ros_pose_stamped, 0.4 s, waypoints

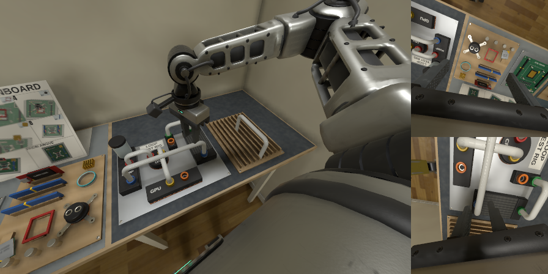R 381 -167 158, -1 0 -100, 97 26 0, 32. L 389 238 294, 0 0 -100, 0 100 0, 110. Base. Head -33 47. Camera 107 -43 471, 57 -37 -73, -54 -84 0
right_pose: {position: {x: 0.3813, y: -0.1673, z: 0.1578}, orientation: {x: -0.610, y: -0.792, z: 0.001, w: 0.002}}
right_gripper: {position: 0.0316}
left_pose: {position: {x: 0.3892, y: 0.2379, z: 0.2944}, orientation: {x: -0.001, y: 1.000, z: -0.001, w: 0.000}}
left_gripper: {position: 0.1100}
base: {forward: 0.0000, left: 0.0000, turn_left: 0.000}
head: {pan: -0.575, tilt: 0.819}

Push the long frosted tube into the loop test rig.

right_pose: {position: {x: 0.3668, y: -0.2615, z: 0.1593}, orientation: {x: -0.422, y: -0.906, z: 0.000, w: -0.001}}
left_pose: {position: {x: 0.3893, y: 0.2380, z: 0.2942}, orientation: {x: -0.001, y: 1.000, z: 0.000, w: 0.000}}
